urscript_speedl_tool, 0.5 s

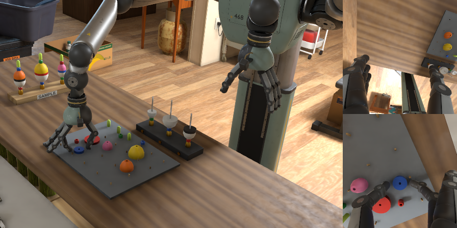R -245 813 1273, 5 99 -13, -94 0 -35, 43, tips 0 -31 145, 23 98 133, 0 29 147, -23 101 131. L 249 498 1084, 0 100 0, -82 0 57, 126, tips 0 76 145, 23 -74 147, 0 -74 147, -23 -74 147. Base. Camera 844, 4 46 88, 100 -8 0

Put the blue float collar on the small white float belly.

speedl(in_tool([-0.001, 0.000, 0.007, 0.00, 0.00, 0.00]), a=5) # right
rq_move(189) # right
set_thumb([0.000, 0.010, 0.001]) # right
set_index([0.000, 0.000, 0.000]) # right
set_middle([0.000, -0.011, 0.000]) # right
set_ring([0.000, 0.000, 0.000]) # right
speedl(in_tool([0.000, 0.000, 0.000, 0.00, 0.00, 0.00]), a=5) # left
rq_move(0) # left
set_thumb([0.000, 0.000, 0.000]) # left
set_index([0.000, 0.000, 0.000]) # left
set_middle([0.000, 0.000, 0.000]) # left
set_ring([0.000, 0.000, 0.000]) # left
set_base([0.000, 0.000, 0.000])
